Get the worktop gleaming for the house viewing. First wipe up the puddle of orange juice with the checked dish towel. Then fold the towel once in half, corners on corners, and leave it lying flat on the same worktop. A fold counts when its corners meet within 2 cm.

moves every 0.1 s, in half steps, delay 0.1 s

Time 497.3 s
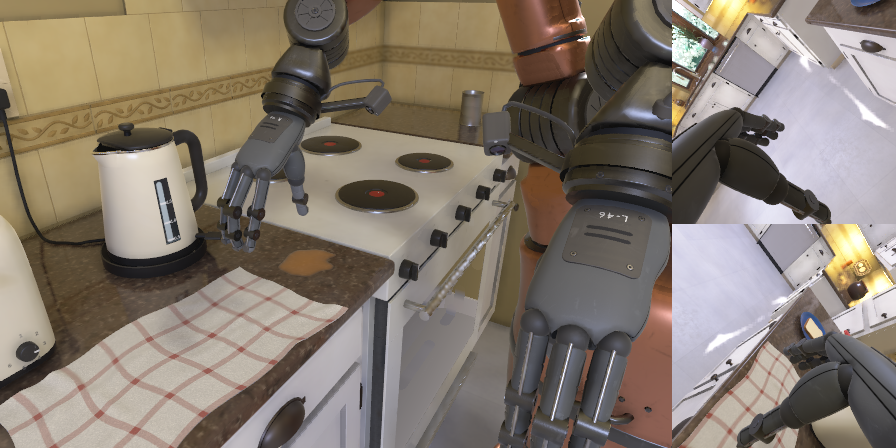C526 R483556369500600500446500416081t513490603i518589604m503590605r489590602e546465424 L528551302499600500554500584081t513510603i518411604m503411605r489410602e610472341

hold
Lm500501500
Li498500500m500516499r500509501
Li496500500m500537488r500536496
Li496500500m501547468r502553473
Li497500500m502535463r502543457
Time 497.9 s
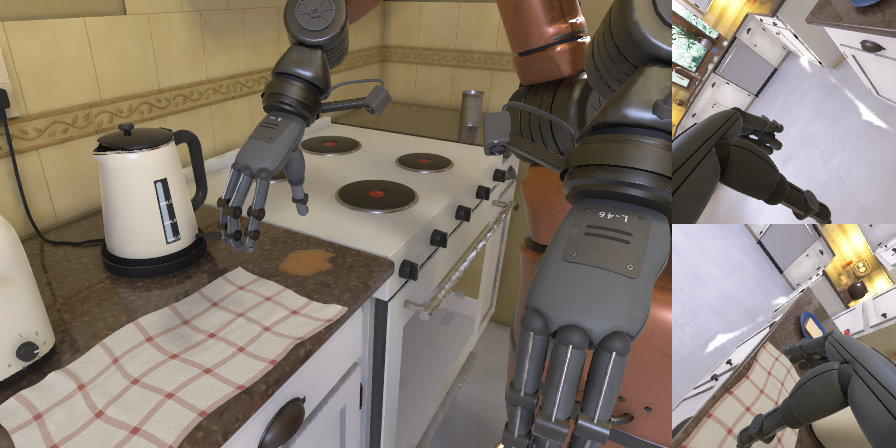C526 R483556369500600500446500416081t513490603i518589604m503590605r489590602e546465424 L528551302499600500554500584073t513510603i515411604m503439599r489435601e610472341

Lm501515474r502520463
hold
Lm500501495r500501494
Lm500500496r500499496
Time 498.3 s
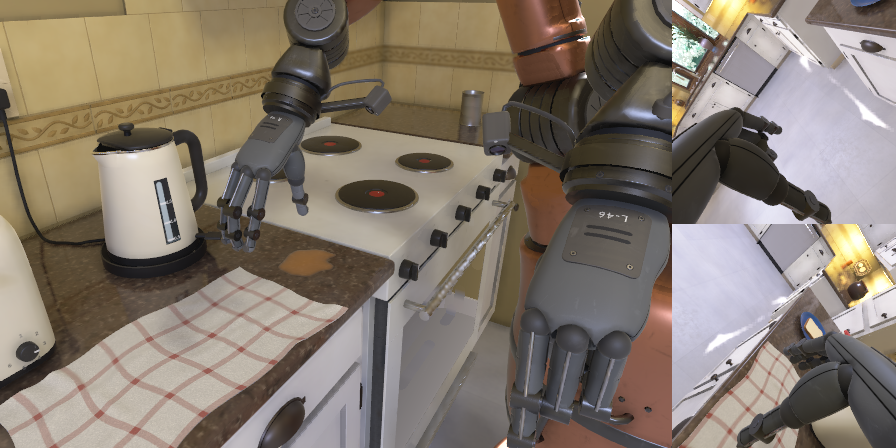C526 R483556369500600500446500416081t513490603i518589604m503590605r489590602e546465424 L528551302499600500554500584061t513511603i513411604m505463566r491467560e610472341

hold
L498508507502502499500r500499498
L496520517502504496500e492508491
L492530528502506493500e489512483
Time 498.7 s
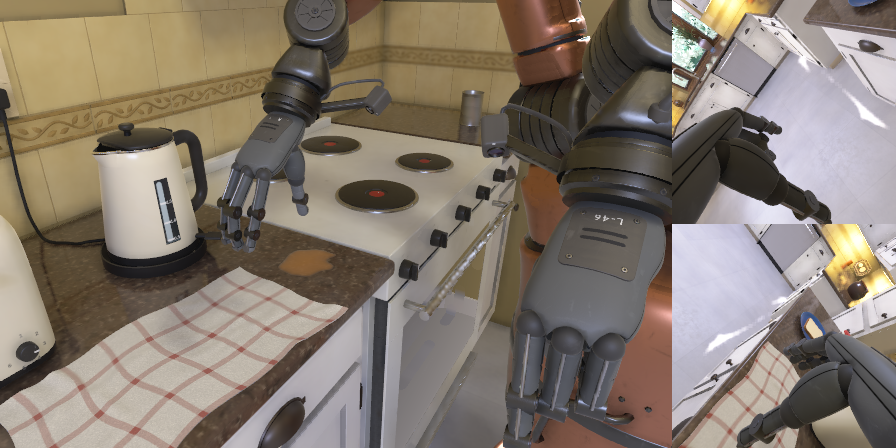C526 R483556369500600500446500416081t513490603i518589604m503590605r489590602e546465424 L528552302500600500554500584061t513511603i513411604m505463563r491466556e609472341

L491540536504508492500e485518479
L487546547504512492500e481522474
L485548554505514493500e480526470
L481546562506514495500e481530464
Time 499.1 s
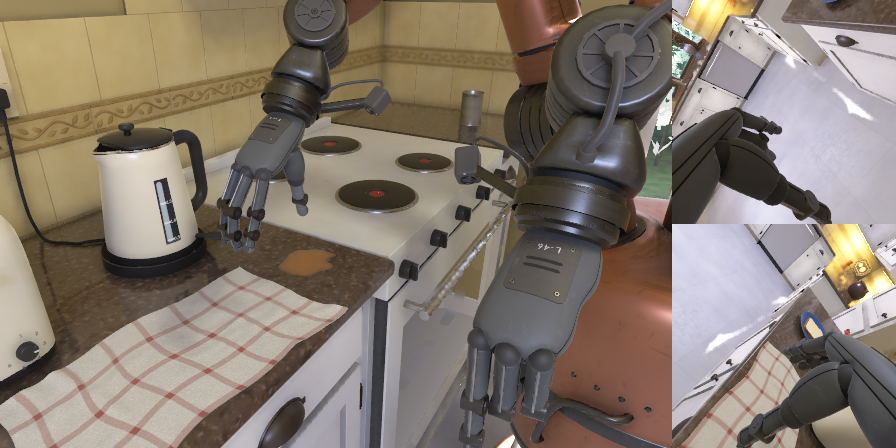C526 R483557369500600500446500416081t513490603i518589604m503590605r489590602e546465424 L526560310506600502559495580061t513511603i513411604m505463563r491466556e606475336

L479542566509514498500e483534460
L478532567510514502500e487536456
L478520567511514507500e490538454
L475508564510512510500e493538454
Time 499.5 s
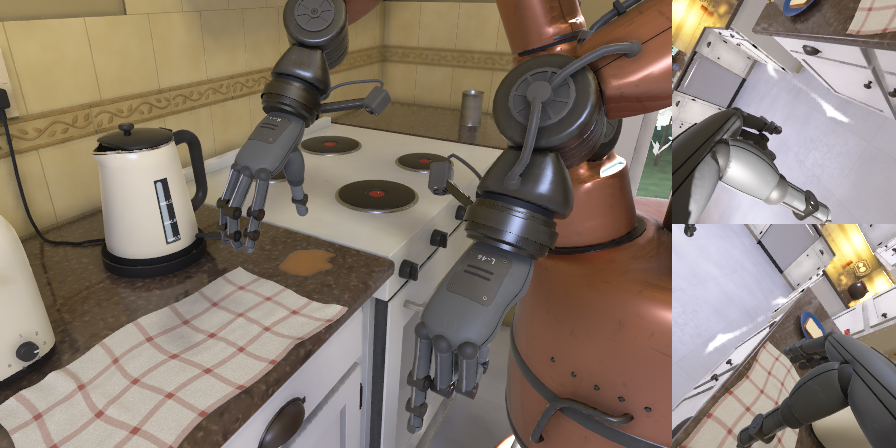C526 R483557369500600500446500416081t513490603i518589604m503590605r489590602e546465424 L521570326508599507568489572061t513511603i513411604m505463563r491466556e602482328

L474494557511510514500e497538456
L475482549513508515500e501536458
L478474539511504517500e504534461
L477470529510502518500e503528466
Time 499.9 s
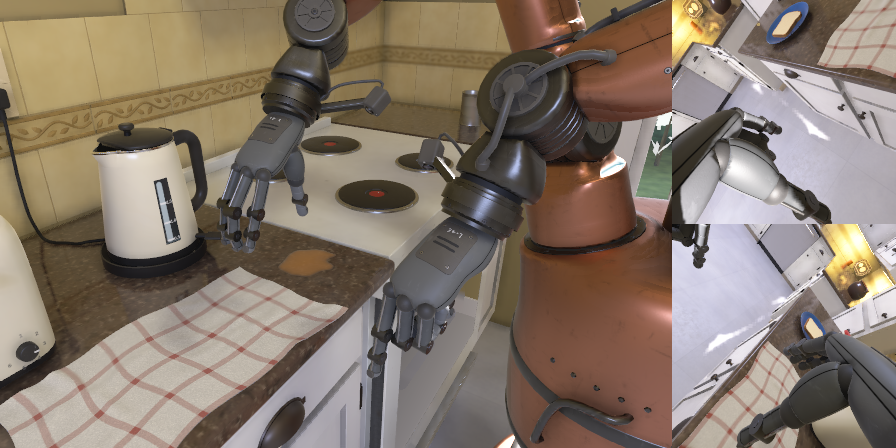C526 R483557369500600500446500416081t513490603i518589604m503590605r489590602e546465424 L515568338499599515574491566061t513511603i513411604m505463563r491466556e601491319

L481472521510500515500e504524473
L487476513507500512500e505518481
L494484508504500507500e504512486
L498492504
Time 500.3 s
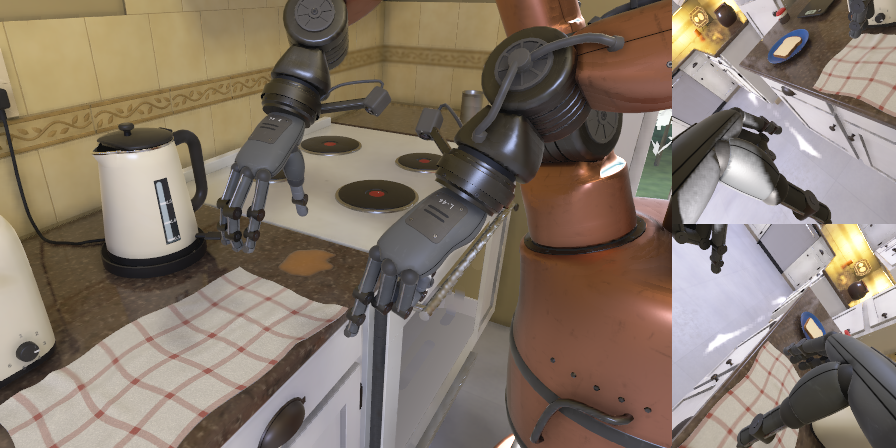C526 R483557369500600500446500416081t513490603i518589604m503590605r489590602e546465424 L512563342489597521575495566061t513511603i513411604m505463563r491466556e602496313

hold
L500500500
hold
Rt500501500i500499500m500499500r500499500 Lt500499500i500501500
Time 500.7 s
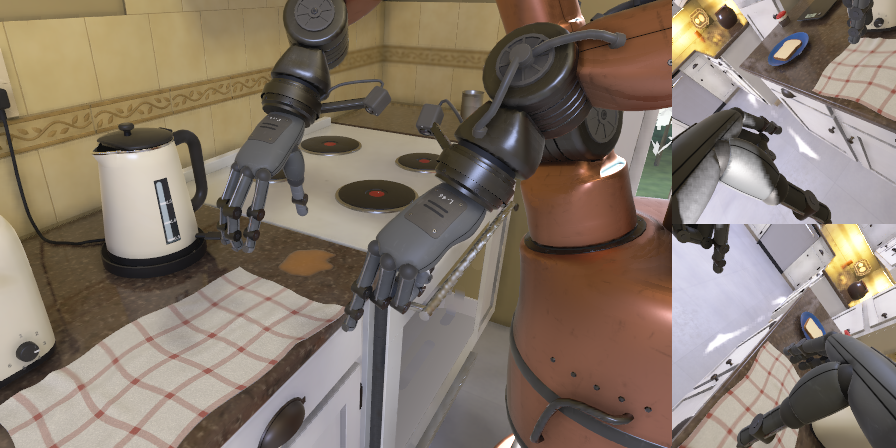C526 R483557369500600500446500416081t513490603i518589604m503590605r489590602e546465424 L511562342488597521575495566061t513511603i513411604m505463563r491466556e602496312

R498504507t500512501i500488501m500488500r500488500 L498502507501502502500t500488501i500511501
R492512519t500511501i500486501 L494506515503502503500t500486501i500515501
R485526538501498502500t500514500i500487500m500488500r500489500 L489516530505506503500t500490501i500509501
R476540559500496503500t500512500i500489500m500488500r500489500 L481524544507510505500t500487501i500513501m500500498r500500498
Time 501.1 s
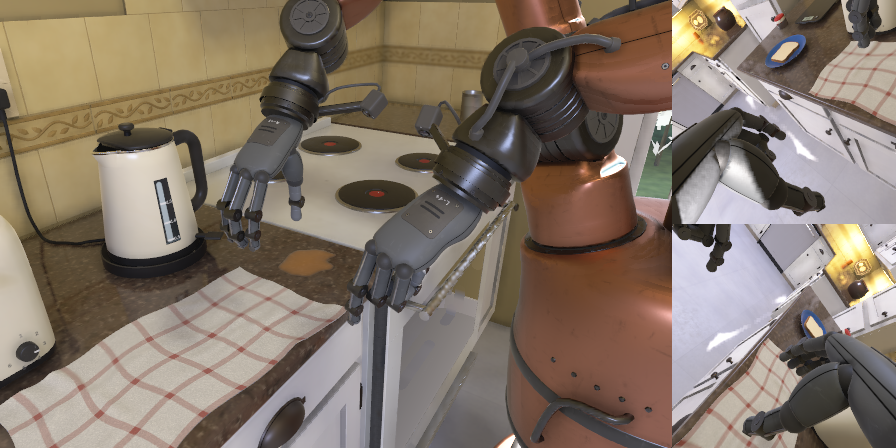C526 R482558370500600500446500416068t513499604i518578605m503580605r489580602e545465424 L511563344487597522576495565046t513501604i513422605m505463563r491466556e602497313

R469552572500496503500t500513500i500488500m500488500r500488500 L476530556508512506500t500495500i500503500m501500500r500500499
R464556579500496503500t500513500i500488500m500488500r500488500 L474532563508512506500t501487499i501513499m500500499r500500499
R464558582503496503500t500502500i500499500m500499500r500493500 L472532564508512506500t500503499i500499499m500500501r500500501
R465560583503496503500t501512498i500494499m500497499r500494500 L472532564509512508500t499503500i499496500e465536514
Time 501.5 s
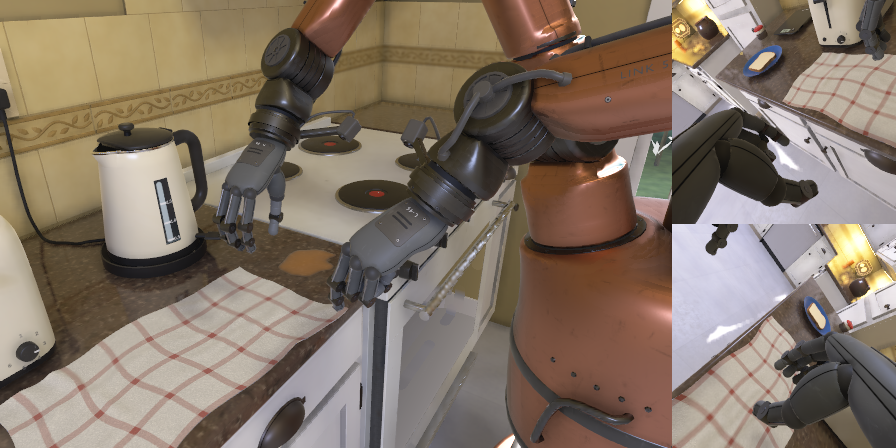C526 R474570387498600500448499414036t513515605i518562605m503565605r490565602e538468422 L505570357486595529582495557027t513488605i513434605m505463562r491466555e596501315

R465558580501496504500t500503500i500497500m500495500r500496500 L474534566511512507500e465542514
R465556578501496504500t500503500m500495500 L473536568511514507500t500499500i500501500
R469548569m500499500 L470538571510514510500t500489500i500511500
R476540559501498502500t501515497i500491498m500497499 L468540578510516510500t500488500i500512500
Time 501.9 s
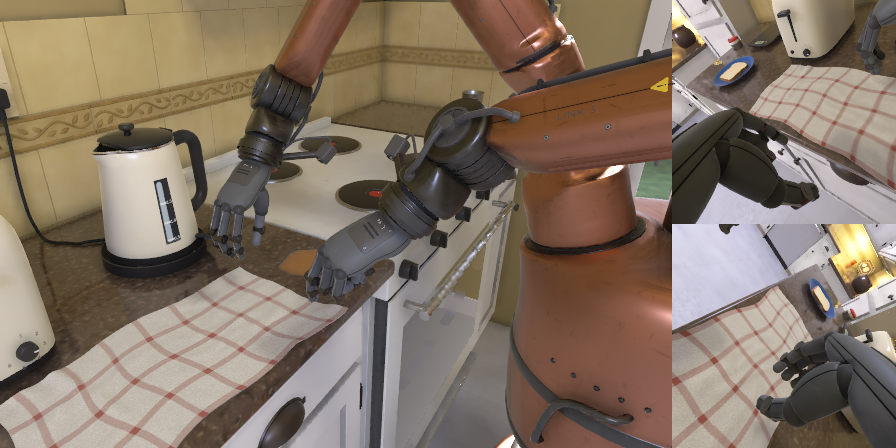C526 R468581402496600501451498413029t513519604i518560605m503561605r490561602e526475421 L500576369485592536586495550034t512493605i512429605m505463563r491466556e588510319

R481534549501498502500t500501500i500499500m500499500 L466542582512516508500t500489500i500512500
R483530542500498503500t500497500i500502500m500499500 L465544586513518510500t500491500i500506500
R484526537500498503500 L465546583513518510500t500497500i500505500
R485524533501498502500t500496501 L467544579512516508500t500499500i500501500
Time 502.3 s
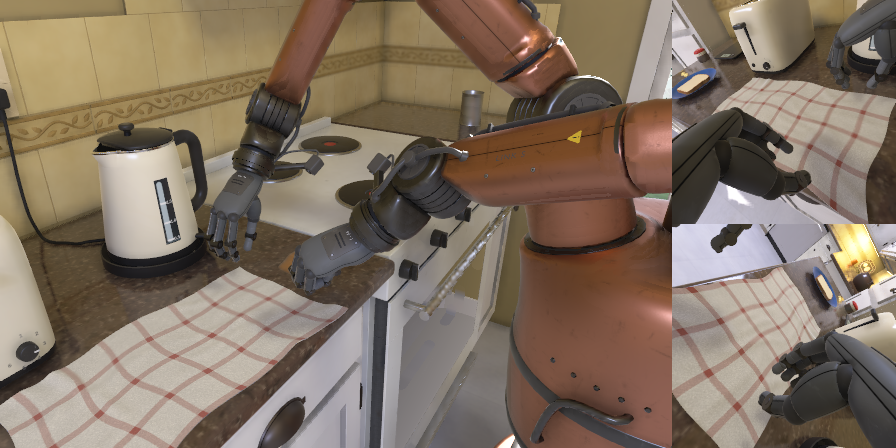C526 R463589413494600501452498412023t513523604i518557605m503560605r490560602e518482422 L492585387484587546592497538014t513479605i513443606m505463563r491466556e579520326

R489520527 L472534564509512508500t501494498i501509498m500500499r500500499
R494512521 L481524546506508508500t500499499i500502499m500500499r501500500
R496506511 L490512526504504505500t501493498i501507498m500500499r500500499
Lt499501501i499497501m500500501r500500501
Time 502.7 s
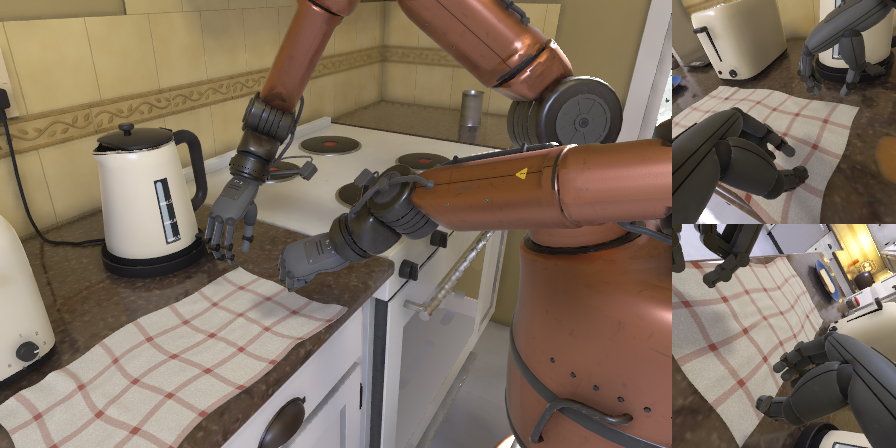C526 R460593420494600501453498412028t513519605i518559605m503560605r490560602e514487424 L486593402484583554596500529007t513475604i513448604m505463562r492466555e573530334

Lm500500501
hold
Lt500501500
Lr500500499
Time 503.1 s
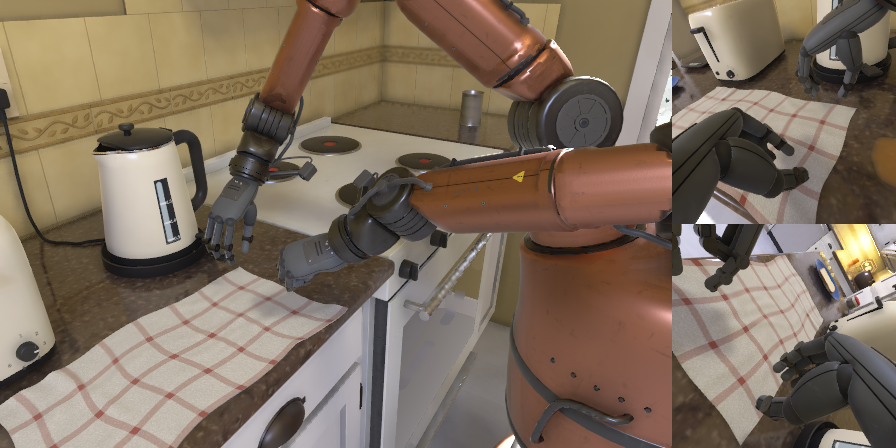C526 R460593420494600501453498412028t513519605i518559605m503560605r490560602e514487424 L486594403484582554596500529009t512476605i513446605m505463563r492466556e572531335

R502502499 L502504499
R502518499 L503518497
R499536498 L505534496
R499552498 L503548495
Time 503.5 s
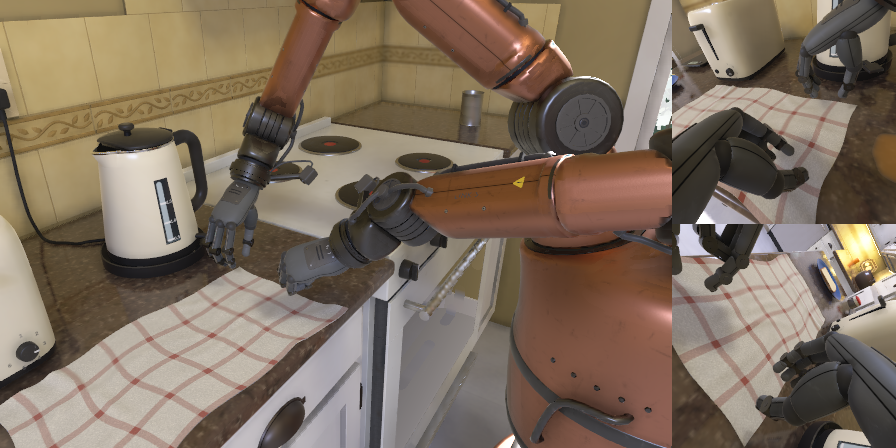C526 R460596420494600501453498412028t513519605i518559605m503560605r490560602e513488424 L486596402484582554596500529009t512476604i513446605m505463563r492466555e572532335

R499556498 L505554496
R502542499 L504542499
R502524499 L502524499
hold
